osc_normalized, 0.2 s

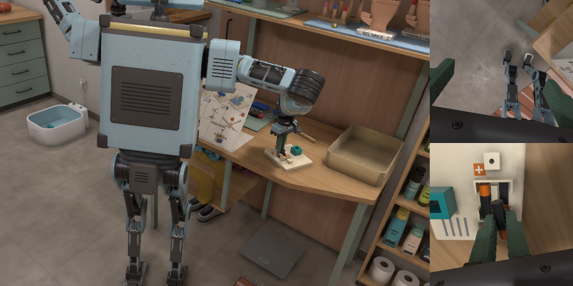R 94 -521 69, 4 -3 -100, -72 70 -5, 13. L 379 261 358, 0 0 -100, 0 -100 0, 110. Base. Camera -1281 -305 900, 85 4 -53, 10 -99 8

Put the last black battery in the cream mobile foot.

[-0.056, -0.019, -0.012, 0.016, 0.035, -0.226, 0.83, 0.000, 0.000, 0.000, 0.000, 0.000, 0.000, -1.00, 0.000, 0.000, 0.000]
